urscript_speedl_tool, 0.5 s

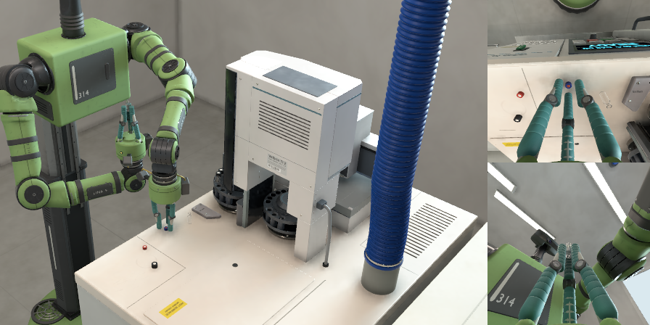R -286 833 1572, 0 -100 0, 88 0 -48, 10. L -170 1075 1382, 0 100 0, 27 0 96, 23. Camera 1096, 2 53 85, 100 -4 0

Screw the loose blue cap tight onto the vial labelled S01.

speedl(in_tool([0.000, 0.000, 0.000, 0.00, 0.00, 0.00]), a=5) # right
rq_move(255) # right
speedl(in_tool([-0.001, 0.000, 0.005, 0.00, 0.00, 0.00]), a=5) # left
rq_move(198) # left
